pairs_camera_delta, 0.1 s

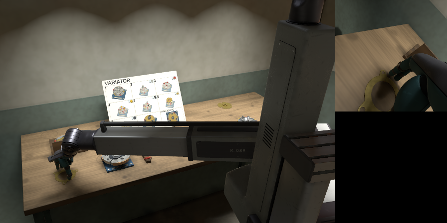R -430 249 1239, -1 89 45, -67 -34 66, 76, tips 15 2 122, 24 93 122, 6 93 123, -9 32 78, -18 32 70. Base. Camera 1674, 2 -89 -46

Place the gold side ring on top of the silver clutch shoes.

position x=+0 y=+9 z=+5 grip=-1 thumb thumb_x=+0 thumb_y=+0 thumb_z=+0 index index_x=+0 index_y=-1 index_z=+0 middle middle_x=+0 middle_y=+0 middle_z=+0 ring ring_x=+0 ring_y=+0 ring_z=-1 little little_x=+1 little_y=+0 little_z=+0 | base forward=+0 left=+0 turn_left=+0.0
